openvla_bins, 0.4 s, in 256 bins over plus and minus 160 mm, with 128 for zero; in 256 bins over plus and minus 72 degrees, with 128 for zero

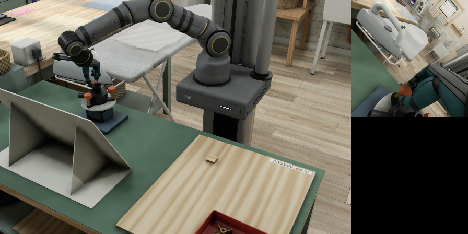R -295 -125 1460, -1 84 54, 44 -48 76, 11, tips 13 23 104, 13 55 105, 5 38 53. Base. Camera 811, 1 -85 -53

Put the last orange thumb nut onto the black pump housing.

128 128 129 128 115 120 38 126 116 131 127 139 131 128 128 128 128 128 128
